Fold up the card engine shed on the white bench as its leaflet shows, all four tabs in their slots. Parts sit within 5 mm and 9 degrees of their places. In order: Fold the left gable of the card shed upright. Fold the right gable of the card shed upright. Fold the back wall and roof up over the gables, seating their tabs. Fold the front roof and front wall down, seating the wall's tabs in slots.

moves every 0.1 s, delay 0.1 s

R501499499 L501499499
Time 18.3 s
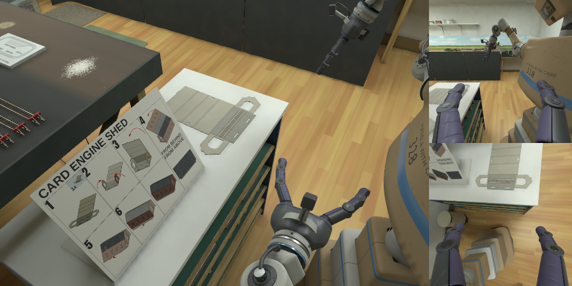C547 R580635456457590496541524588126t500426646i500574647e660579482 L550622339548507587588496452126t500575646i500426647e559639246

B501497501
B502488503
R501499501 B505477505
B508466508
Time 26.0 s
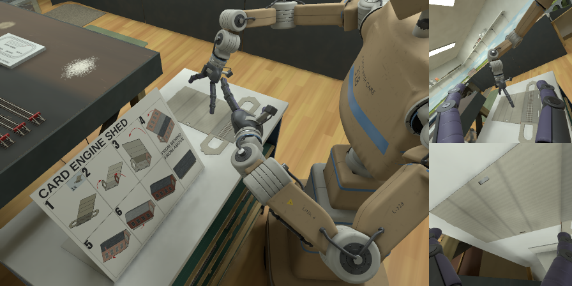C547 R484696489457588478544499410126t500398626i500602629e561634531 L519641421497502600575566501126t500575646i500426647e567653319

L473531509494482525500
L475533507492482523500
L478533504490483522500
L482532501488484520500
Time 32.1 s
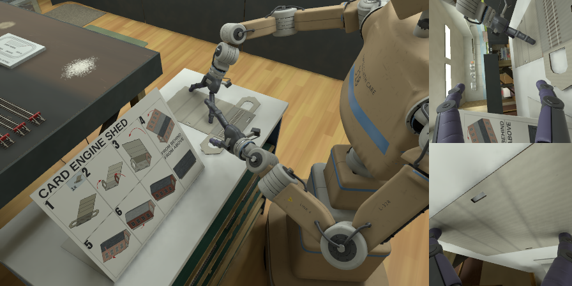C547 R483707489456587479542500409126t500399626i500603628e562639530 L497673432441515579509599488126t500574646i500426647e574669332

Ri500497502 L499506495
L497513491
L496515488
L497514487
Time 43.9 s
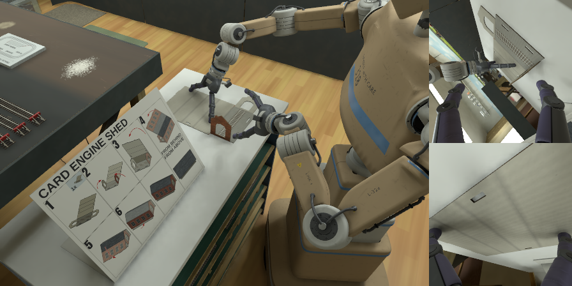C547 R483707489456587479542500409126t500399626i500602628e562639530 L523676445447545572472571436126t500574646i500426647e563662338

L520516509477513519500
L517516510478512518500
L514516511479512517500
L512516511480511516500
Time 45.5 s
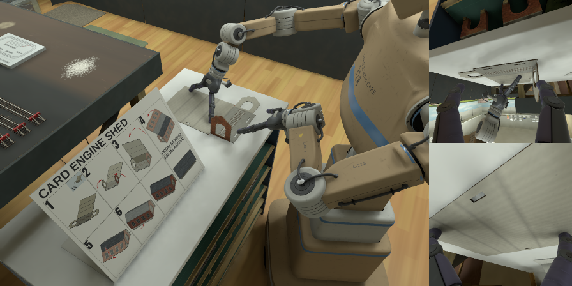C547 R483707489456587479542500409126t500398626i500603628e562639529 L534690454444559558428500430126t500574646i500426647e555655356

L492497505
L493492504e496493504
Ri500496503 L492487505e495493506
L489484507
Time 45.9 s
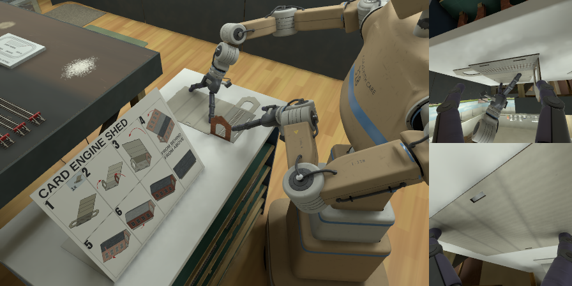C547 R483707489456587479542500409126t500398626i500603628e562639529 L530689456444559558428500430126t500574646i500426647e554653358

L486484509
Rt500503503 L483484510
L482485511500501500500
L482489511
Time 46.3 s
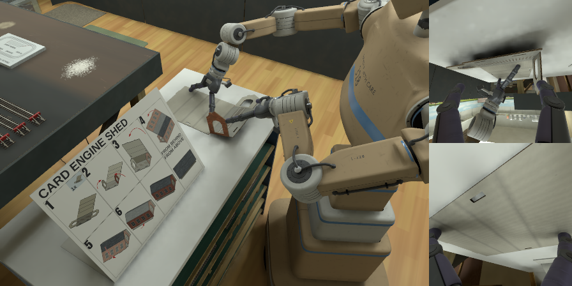C547 R483707489456587479542499409126t500398626i500602629e562639529 L524683459444559558429500430126t500575646i500426647e553651362

L484492510
L489495507
Lt500499500
L506501496
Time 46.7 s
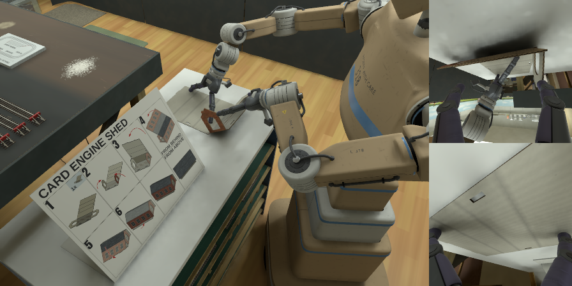C547 R483707489456587479542499409126t500398626i500602629e562639529 L517680463444559558428500430126t500575646i500426647e551647366

Rt500504502 L515505490
L518508488
R502503500 L519509488
R502499499 L519507488
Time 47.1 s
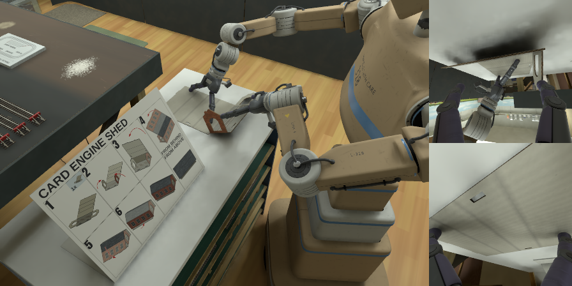C547 R483707489456587479542499409126t500399626i500602629e562639529 L522682461444559558428500430126t500575646i500426647e552649363

R505493500498501499500t500508507i500491506 L520504486
R517477503490503498500t500513511i500486509 L514501482500498500500
R531462507481507496500t500512510i500487508 L507499478500495500500
R541459511476509495500t500511509i500489507 L498500478500494500500
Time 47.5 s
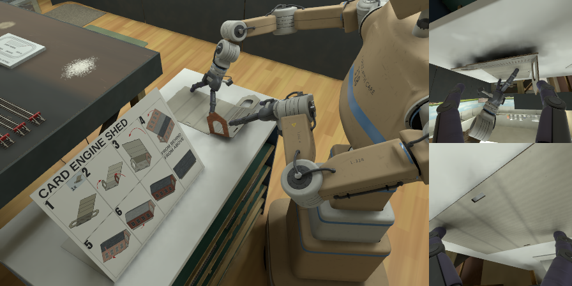C547 R486703490457587475540494409126t500406632i500595634e564639533 L528684455443559557429500430126t500574646i500426647e554654359

R545463512474510495500t500511508i500488508 L491503478500493500500
R545469512473509495500t500511507i500488508 L486505480500493500500
R546474511472509494500t500503502i500497502 L485506482500493500500
R545479510472510494500t500511504i500481506 L484506484500494501500
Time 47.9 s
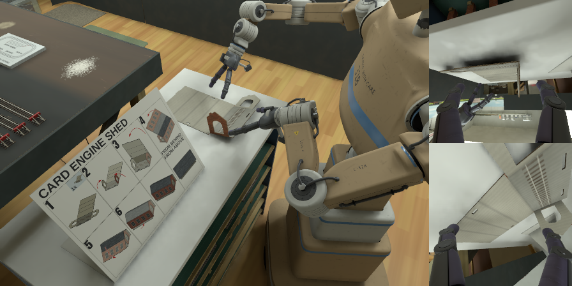C547 R503688495457577452526460412126t500420643i500581643e580640552 L525686446438559552436500423126t500574646i500426647e555655353

R546482510471510494500t500501501i500495503 L483506485500494501500
R544485509472509495500t500501501i500497502e560487526 L483506488500495500500
R543488509473509495500t500498500i500502501e558475522 L483506490500495500500
R542492507473509496500t500501501i500501500 L482507492500495500500
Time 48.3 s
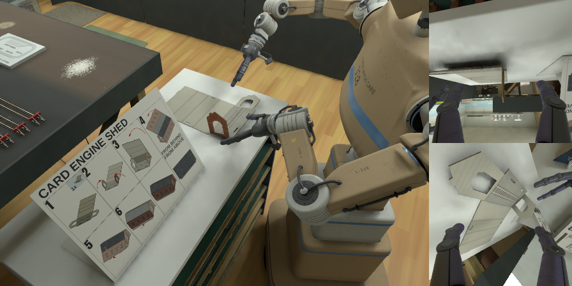C547 R521681499454558432509427432126t500424645i500573647e605638565 L518689440434559546442500418126t500574646i500426647e555653348

R541495505473509496500 L482507495500496500500
R538499502475508496500t500501500 L483507498500497500500
R535504501476508496500 L484507500
R530509499479508497500 L487506502501499500500
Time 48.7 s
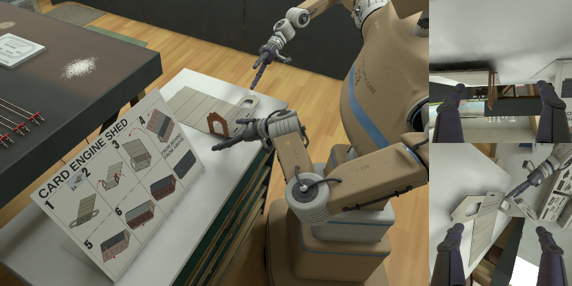C547 R537679501448535422496408462126t500425646i500574647e621624571 L510693438431559542447500415126t500574646i500426647e554651348

R523511498483507497500 L490504503
R514508497490504499500 L495501502
R506502498496501500500 L499500500
hold
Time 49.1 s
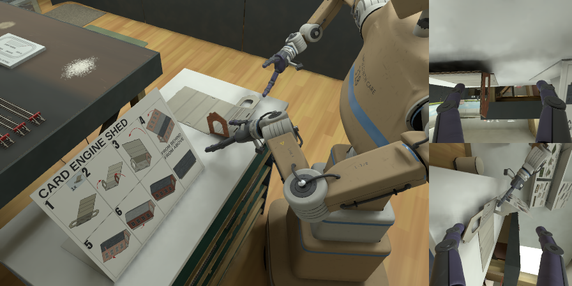C547 R546683501442519421489402485126t500425646i500574647e623626571 L505695440431559542448500414126t500574646i500426647e553650349

R501498499
hold
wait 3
R501498498
hold
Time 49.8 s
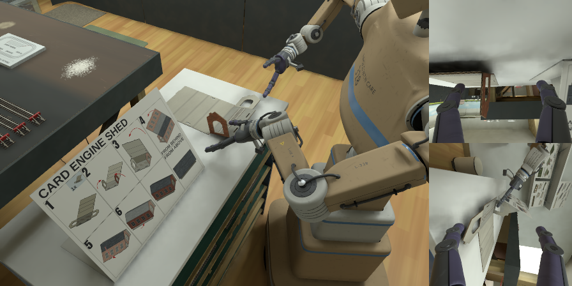C547 R546683501442518421489402486126t500425646i500574647e623626571 L505695440431559542448500415126t500574646i500426647e553650349

hold
hold
R495503494499500501500 L502502497500499500500e498497502
R489507489498499502500 L503506496e499498501
R485506486 L503507497
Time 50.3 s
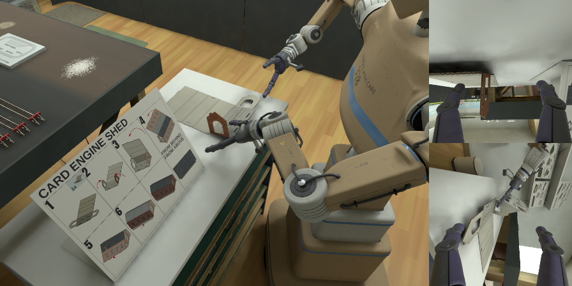C547 R545683500442517420490402486126t500425646i500574647e624628570 L505696439431559542448500414126t500574646i500426647e553650349

R485502485 L503506497
R490499489 L503507497
R496498495 L504509497
R500498498501500499500 L504510497
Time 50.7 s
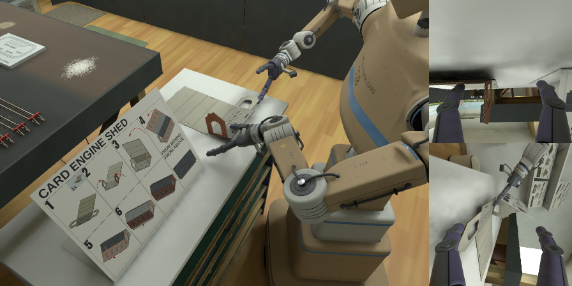C547 R539685495442515420491401488126t500425646i500574647e623638568 L506699438431559541449500414126t500574646i500426647e553650349

R500496498502500499500 L503510498
R499489495503500498500 L502507498
R497483493504500497500 L501505499
R494477489504500497500
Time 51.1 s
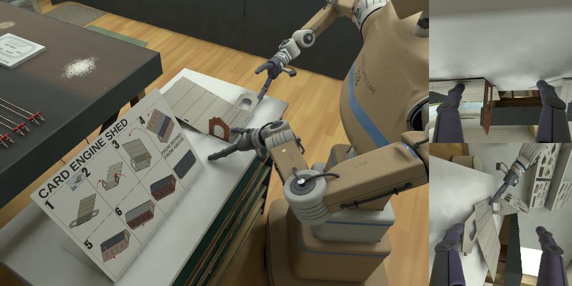C547 R539684494443518420489402485126t500424645i500574647e622636569 L507703438431559542449501414126t500574646i500426647e553650348

R491475485504500497500
R489477479504500497500t500502501
R486479475504500498500
R484484472504500498500
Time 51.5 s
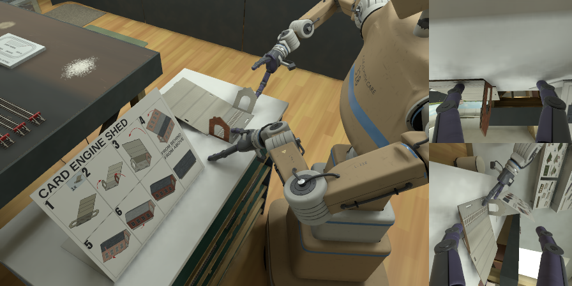C547 R535675488444525421485403480126t500424645i500574647e620633569 L507703438431559542449502414126t500574646i500425646e553650348

R483490470503500497500t500503501 Li500501501
R483497469502500498500 L502501499498500501500
R484504472 Li500502501
R486511474t500502501
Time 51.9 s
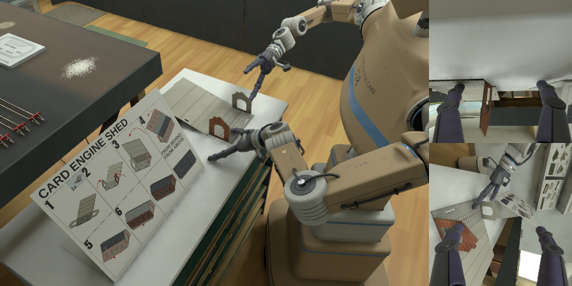C547 R528671476445531423482405475126t500425646i500574647e611644565 L507703438431559542449501414126t500574646i500425647e553650348

R488515478 L501501499
R491518481
R493519485
R496518490t500499500 Li500502500
